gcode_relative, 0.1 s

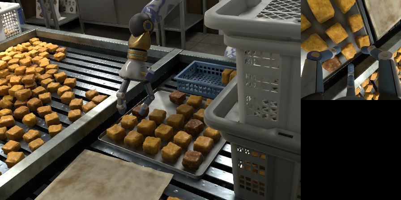R 741 -151 61, 47 3 -88, 51 -83 24, 59, tips 0 -38 146, 32 19 146, -32 19 146. Base. Camera 1372 419 590, -68 -52 -51, -56 82 -10

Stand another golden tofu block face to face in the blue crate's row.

G91 G1 X2.1 Y0.0 Z-6.0 A0.0 B0.0 C0.0 S59.0
